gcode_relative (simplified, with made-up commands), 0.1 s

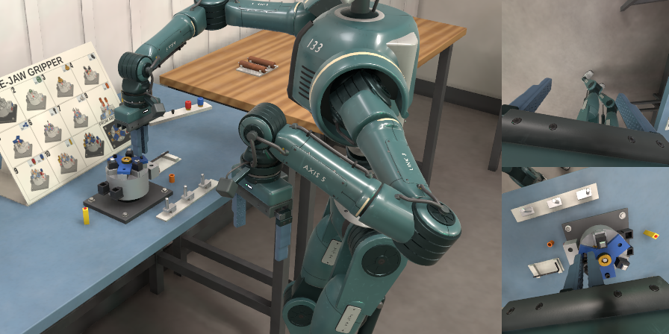R 504 -88 132, -1 0 -100, 58 82 -1, 9. L 231 420 238, -1 -1 -100, 58 -82 0, 110. Base. Camera 273 1456 945, -2 -87 -48, -100 1 3

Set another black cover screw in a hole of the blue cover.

T1 G91 G1 X-0.8 Y0.4 Z0.4 A-0.6 B-0.7 C0.0 S7.6
